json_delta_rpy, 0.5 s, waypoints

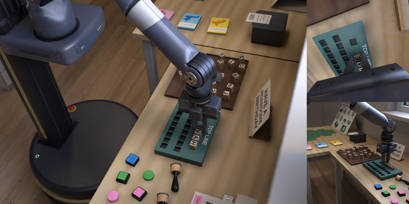R 643 -181 40, 1 1 -100, 100 -1 1, 20. Base. Camera 850 -839 869, -33 62 -72, 92 37 -10

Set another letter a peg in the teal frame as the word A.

{"arm": {"position": {"x": 0.8, "y": 0.0, "z": 8.4}, "rotation": {"roll": 0.1, "pitch": 0.0, "yaw": 0.0}, "grip": 0.25}, "base": {"forward": -0.1, "left": 0.0, "turn_left": 0.0}}
